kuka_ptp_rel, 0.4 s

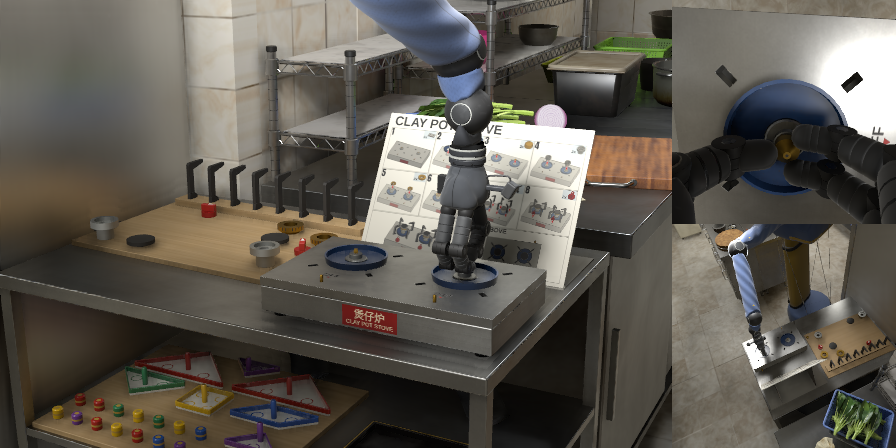R joints 87 96 -124 67 -56 14 -86, 315 -1054 872, 0 1 -100, -88 47 1, 8, tips 0 -17 158, 15 15 160, -15 11 159. Torso joints 873. Base. Camera -1323 -909 1450, 96 4 -29, 4 -100 -2

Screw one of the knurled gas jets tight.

PTP_REL {A1 3.04, A2 0.03, A3 -2.45, A4 -0.29, A5 -0.44, A6 -0.61, A7 40.40}
GRIP(0.0)
